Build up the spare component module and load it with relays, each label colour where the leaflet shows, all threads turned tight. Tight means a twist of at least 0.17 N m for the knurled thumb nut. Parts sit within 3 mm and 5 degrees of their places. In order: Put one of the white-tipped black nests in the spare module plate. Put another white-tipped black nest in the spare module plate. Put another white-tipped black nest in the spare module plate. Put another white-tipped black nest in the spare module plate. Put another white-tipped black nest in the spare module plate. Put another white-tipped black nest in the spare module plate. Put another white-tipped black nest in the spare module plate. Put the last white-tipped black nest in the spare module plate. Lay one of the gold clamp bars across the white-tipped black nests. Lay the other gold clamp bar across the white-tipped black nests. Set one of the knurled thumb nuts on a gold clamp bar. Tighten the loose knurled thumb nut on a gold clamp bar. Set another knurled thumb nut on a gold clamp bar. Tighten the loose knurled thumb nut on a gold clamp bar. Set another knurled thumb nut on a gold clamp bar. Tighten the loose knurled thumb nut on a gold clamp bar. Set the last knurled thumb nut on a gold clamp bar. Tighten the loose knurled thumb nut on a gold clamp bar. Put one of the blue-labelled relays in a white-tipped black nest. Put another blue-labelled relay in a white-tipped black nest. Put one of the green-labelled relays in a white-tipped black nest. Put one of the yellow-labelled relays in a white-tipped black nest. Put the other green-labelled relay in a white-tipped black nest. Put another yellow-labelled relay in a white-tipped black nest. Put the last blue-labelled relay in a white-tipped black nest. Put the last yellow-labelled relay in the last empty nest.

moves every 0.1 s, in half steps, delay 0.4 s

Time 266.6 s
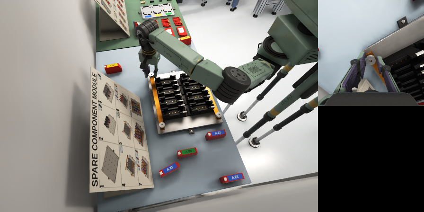C561 R485665387500600500597500476029e554613330

R500500500500490500500
hold
hold
R500500500500500500490
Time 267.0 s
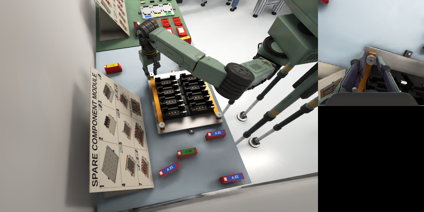C561 R485665387500600500588500548029e556610331

hold
hold
hold
hold
hold
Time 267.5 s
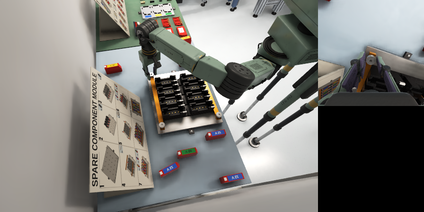C561 R485665387500600500587500549028e556609331

R498500499500528500500
R498500499500574500500
R498500499500606500500e490532493
R498500499500618500500
R498500499500620500500
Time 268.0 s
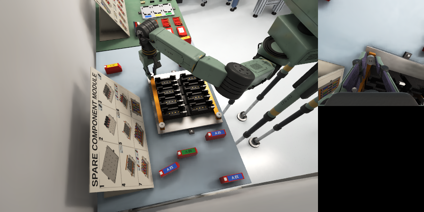C561 R485665387500600500587500549022e556609331

R498500499500620500500
R500500500500618500500
R500500500502620501500
R500500500500620500500
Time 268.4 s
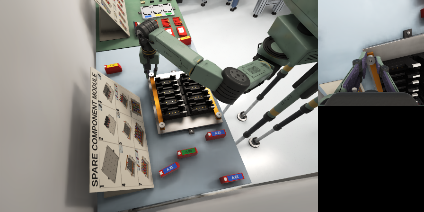C561 R485665387501600500598499482022e554615330

R500500500500620500500
R500500500500618500500
R500500500500620500500e501502498
R500500500500618500500
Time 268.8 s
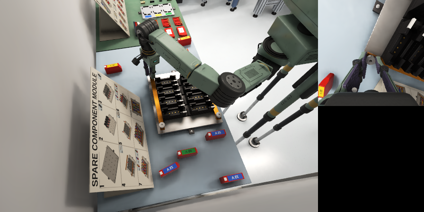C561 R485665387500600500547500412022e552620329

R500500500500616500500
R502500501501616498500e502496501
R502500501500618500500e504486501
R502500499500594500500
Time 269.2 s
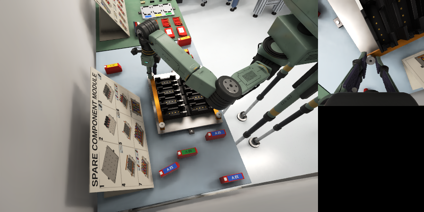C561 R485665387500600499459499409022e551623329

R501500498498544499500
R501500498498510499510
R501500498500502500507
hold
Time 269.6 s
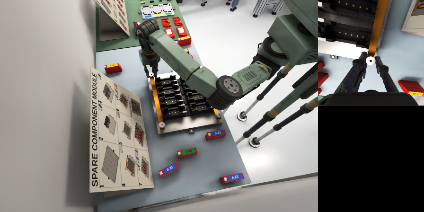C561 R485665387499600500403499474022e551623329

hold
R501500502500472500500
R499500502500424500500
R500500500500392500500
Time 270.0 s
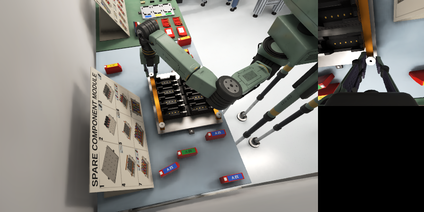C561 R485665387499600500400499494027e551623329

R500500500501382498500
R500500500500384500500
R500500500500382500500
R500500500500380500500
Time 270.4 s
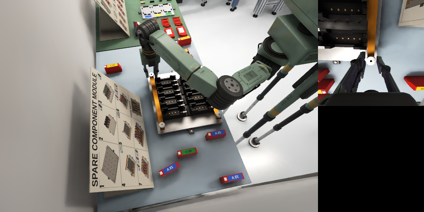C561 R485665387499600500405499469030e552622329

R500500500500380500500
R500500500500384500500e502496499
R500500500500382500500e501504496
R500500500500384500500e504496499
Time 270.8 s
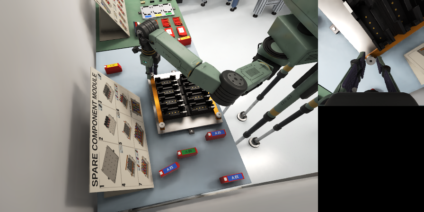C561 R485665387500600499464500407030e553617330

R502500501500382500500e501502498
R500498500500382500500
R500500500500384500500e500500500
R500500500500380500500e501504498
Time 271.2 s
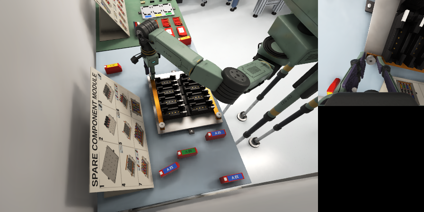C561 R485665387500600500552500414030e554614330

R500500500500384500500
R500500500500410500490
R500500500500458500500
hold
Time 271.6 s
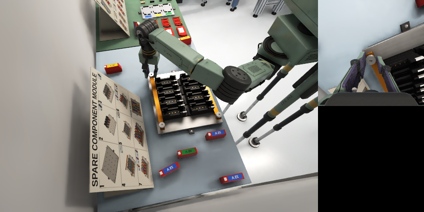C561 R485665387500600500599500488030e554613330

R500500500500500500500
hold
hold
R500500500500526500500
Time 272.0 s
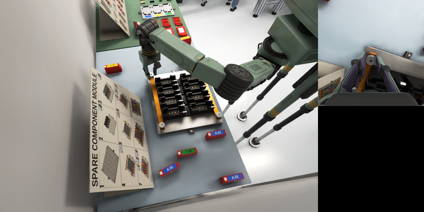C561 R485665387500600500587500549024e555611331

R500500500500574500500
R500500500500608500500e490532493
R500500500500616500500
R500500500500618500500
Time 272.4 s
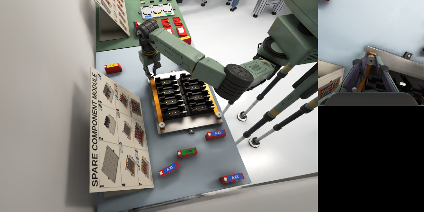C561 R485665387500600500588500547022e555611331

R500500500500620500500
R500500500500618500500
R500500500500618500500
R500500500500616500500
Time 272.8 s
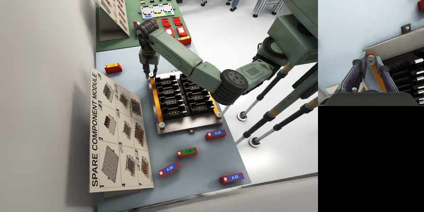C561 R485665387500600500595499470022e553616330

R500500500500618500500
R500500500500618500500e499506498
R501500498500616500500e503498497
R501500498500616500500
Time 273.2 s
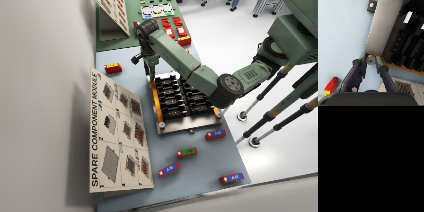C561 R485665387500600499536499407022e552621329

R501500498501616498500e498508499
R501500498501618498500e502492501
R501500498498618499500
R501500498498592499500
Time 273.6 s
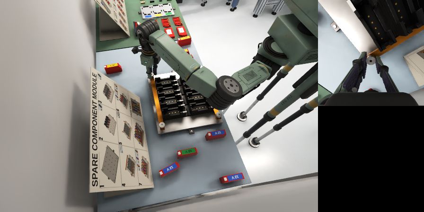C561 R485665387499600500449499414022e551623329

R501500498500544500500
hold
hold
R501500498500500500507
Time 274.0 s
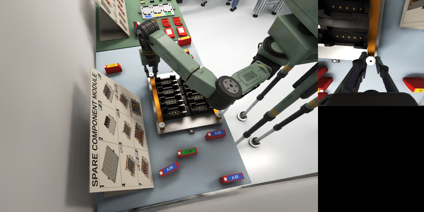C561 R485665387500600500401500483022e551624329

hold
hold
hold
R500500500498490499500
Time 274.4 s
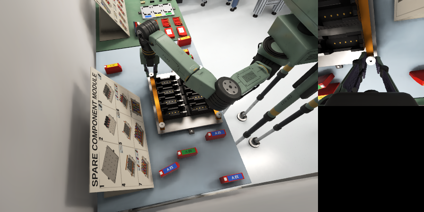C561 R485665387500600500400500494022e551625329

R500500500500450500500
R500500500500406500500
R500500500500384500500
R500498500500384500500
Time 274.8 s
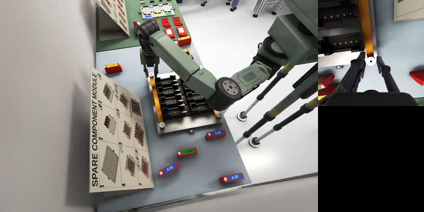C561 R485665387500600500400500494029e551625328

R500500500500384500500
R500500500500382500500
R500500500500382500500
R500500500500384500500
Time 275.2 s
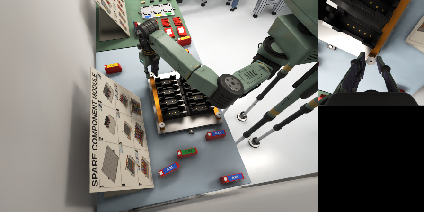C561 R485665387500600499428500430029e552621329

R500500500500382500500e506486502
R500500500500384500500e501502498
R500500500499384502500
R500500500499384502500e501504498
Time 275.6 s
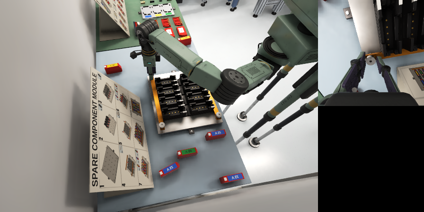C561 R485665387500600499510499401029e553616330

R500498500500380500500
R500500500502380501500e502496501
R499498502500384500500e498504499
R500500500500390500490
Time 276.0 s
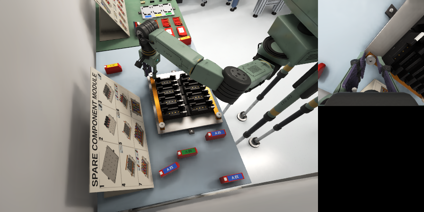C561 R485665387500600499583500444029e554613330

R500502500500430500500
R502500501500478500500
hold
R498500499500508500500
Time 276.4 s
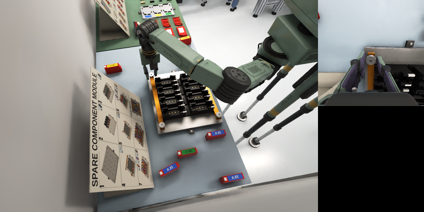C561 R485665387500600500595500531029e554614330

R498500499500550500500
R498500499500594500500
R498500499500616500500
R498500499500622500500e490534493
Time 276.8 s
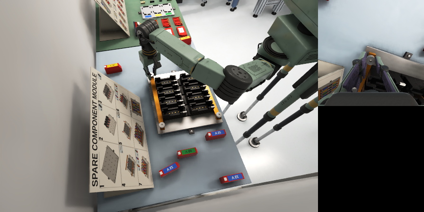C561 R485665387500600500588500548023e555612331

R500500500500620500500
R500500500500618500500
R500500500500620500500
R500500500500618500500
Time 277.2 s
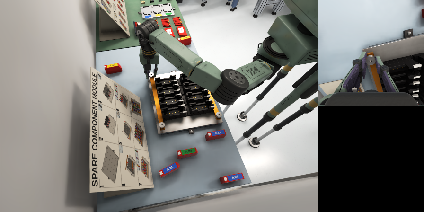C561 R485665387500600500598500481022e554616330

R500500500500618500500
R500500500501616498500e500502500
R500500500501618498500
R500500500500618500500
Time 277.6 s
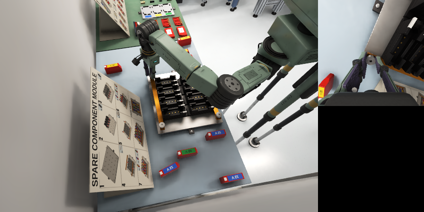C561 R485665387500600499546499411022e552622329

R502500501500620500500e501502498
R502500501500616500500e504486501
R502500499500618500500
R501500498500608500500
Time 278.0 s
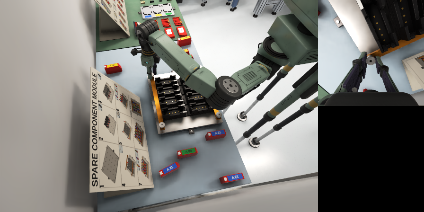C561 R485665387500600500459500409022e551624329

R501500498500570500500
R501500498498524499510
R501500498498504499507
hold
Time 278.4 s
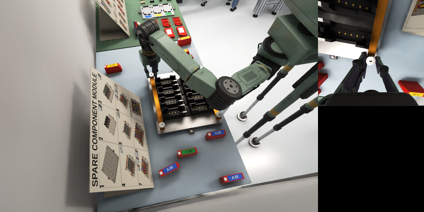C561 R485665387499600500404499474022e551624329

hold
R500500500500492500500
R500500500500450500500
R500500500500406500500
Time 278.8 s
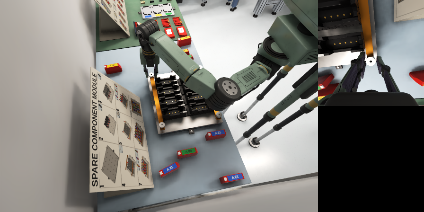C561 R485665387499600500400499494030e551625329

R500500500500386500500
R500500500502382501500
R502500501502382501500
R499500502500380500500
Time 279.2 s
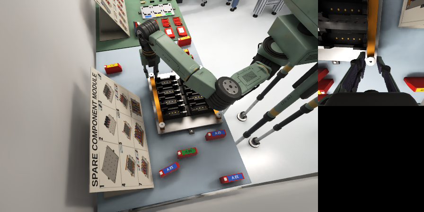C561 R485665387500600499405499469030e551624329

R499498502500382500500
R500498500500382500500
R501500498500384500500
R500500500500384500500e502496501
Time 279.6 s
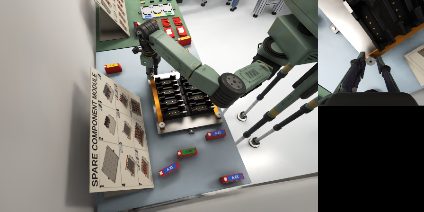C561 R485665387500600500465500406030e553620329

R500500500500380500500e501502498
R500500500500380500500e502496501
R500500500500382500500e501502498
R499500502500384500500
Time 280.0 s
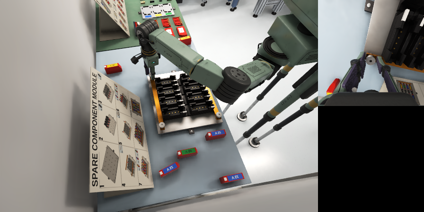C561 R485665387500600499551499414030e554613330

R500500500500382500500
R500500500500390500500e508476507
R500500500500432500500
R500500500500476500500
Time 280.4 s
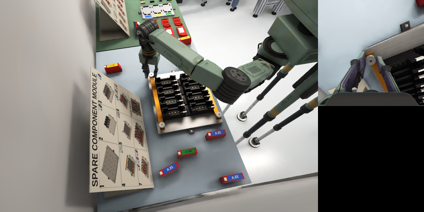C561 R485665387500600500599500487030e554614330

hold
hold
R500500500500500500490
hold
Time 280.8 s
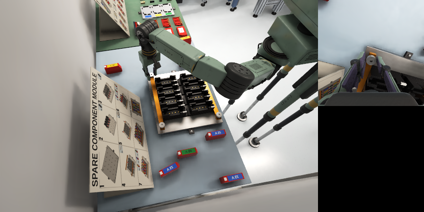C561 R485665387500600500587500549030e556610331

hold
hold
R498500499500510500500
R498500499500550500500
R500500500500594500500
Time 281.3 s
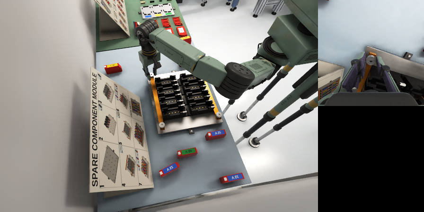C561 R485665387500600500587500549024e556609331

R500500500500616500500
R500500500500620500500
R500500500500618500500
R500500500500618500500
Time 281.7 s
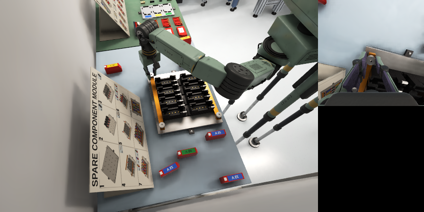C561 R485665387501600500594500535022e555610331

R500500500502620501500
R500500500502616501500e492532493
R500500500500618500500
R500500500500618500500
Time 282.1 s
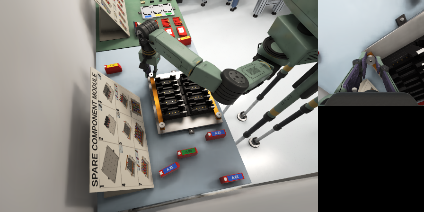C561 R485665387500600499587499450022e553616330

R500500500500616500500
R500500500500620500500e499496502
R502500501500620500500
R501500498500620500500
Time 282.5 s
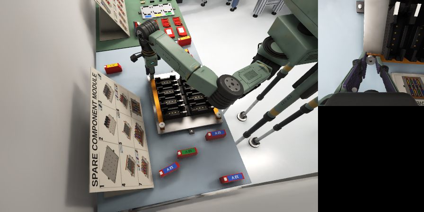C561 R485665387500600500514500401022e551622329

R501500498499620498500e499498502
R501500498498608499500e504486501
R501500498500568500500
R501500498500524500507
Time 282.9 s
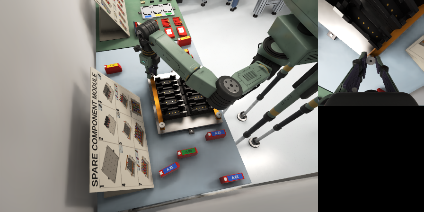C561 R485666387499600500432499427022e551624329

hold
hold
hold
R500500500500490500500
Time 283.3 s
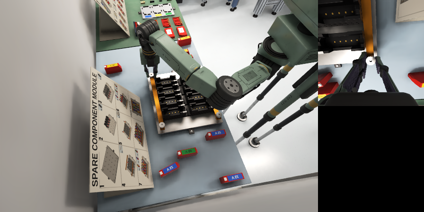C561 R485666387499600500400499493022e551623329

R500500500500450500500
R500500500500406500500
R500500500500384500500
R500500500500384500500
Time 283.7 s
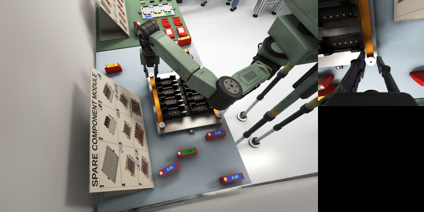C561 R485666387499600500400499494029e551623329

R500500500500382500500
R500500500502382501500
R502500501502382501500
R500500500500384500500e503488503
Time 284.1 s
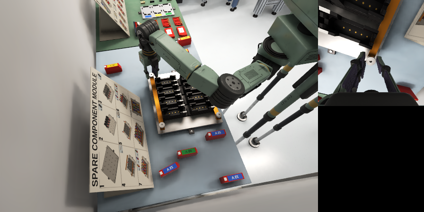C561 R485666387500600499421499439029e552620329

R500500500500384500500e499498502
R499500502500382500500e499498502
R500498500500382500500e498504499
R500498500500382500500
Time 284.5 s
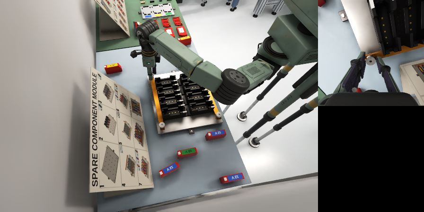C561 R485666387500600500499500400029e554614330

R500502500500380500500e500502500
R500500500500380500500e498504499
R500500500500384500500
R500500500500388500490
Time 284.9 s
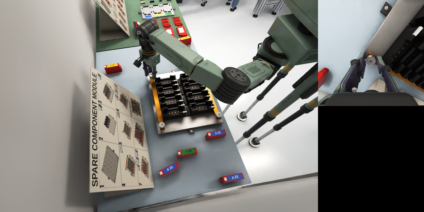C561 R485665387500600500577500436029e554614330

R500500500500432500500
R500500500500476500500
hold
R498500499500508500500
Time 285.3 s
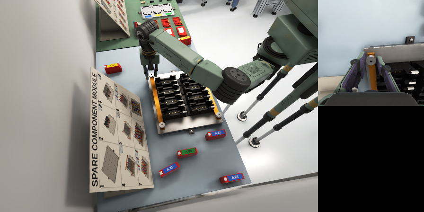C561 R485666387500600500598500520029e555613330

R498500499500550500500
R498500499500596500500
R498500499500616500500
R500500500500620500500
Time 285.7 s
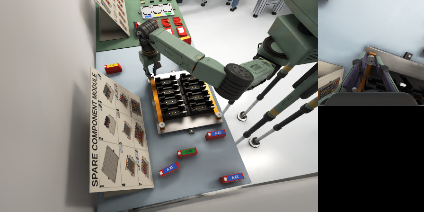C561 R485666387500600500587500549023e555610331

R500500500502622501500e490534493
R500500500502620501500
R500500500500618500500
R500500500500618500500
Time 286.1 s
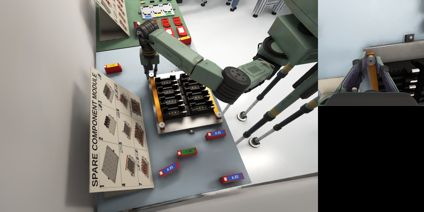C561 R485666387501600500600499493022e554614330

R500500500500616500500
R500500500500618500500
R500500500500618500500e498504499
R500500500500616500500e502496499
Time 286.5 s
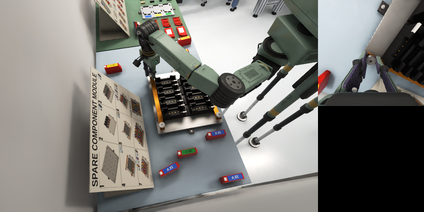C561 R485666387500600500555500417022e552621329

R500500500500620500500
R500500500500620500500e498508499
R501500498500618500500e502492501
R501500498500608500500
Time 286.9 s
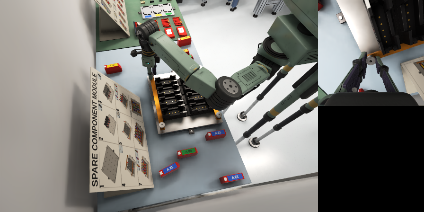C561 R485666387500600500471500404022e551624329

R501500498498570499500
R501500498498524499500
R501500498500504500500
hold
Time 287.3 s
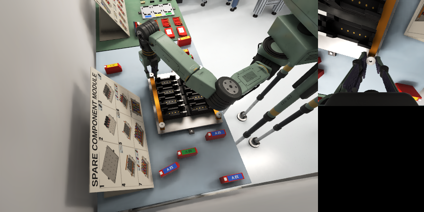C561 R485666387500600500407500463022e551624329

hold
R501500498500498500510
R501500498500498500507
hold
